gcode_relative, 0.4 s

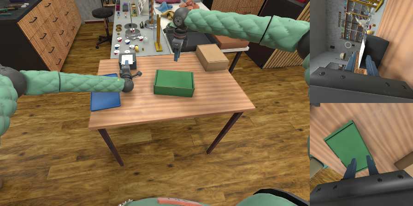R 864 -192 191, 0 0 -100, 89 -45 0, 30. L 985 115 75, 100 2 0, 0 0 -100, 28. Head -5 50. Camera 143 -7 667, 63 -5 -77, -8 -100 0

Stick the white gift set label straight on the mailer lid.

T1 G91 G1 X0.0 Y-0.2 Z0.0
T2 G91 G1 X1.1 Y0.0 Z0.6 A0.0 B0.0 C0.0 S0.3
